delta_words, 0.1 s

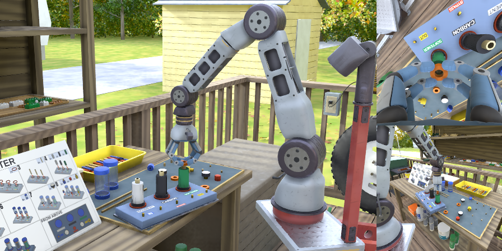R -11 530 1558, -1 100 -1, -96 -1 -29, 12, tips 18 -15 130, 18 13 133, -18 13 130, -18 -12 133. Base. Camera 670, 0 24 97, 100 -1 0

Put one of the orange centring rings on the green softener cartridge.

R down 4 close 12t500503498i500490495m500496498r500510495 B500500500
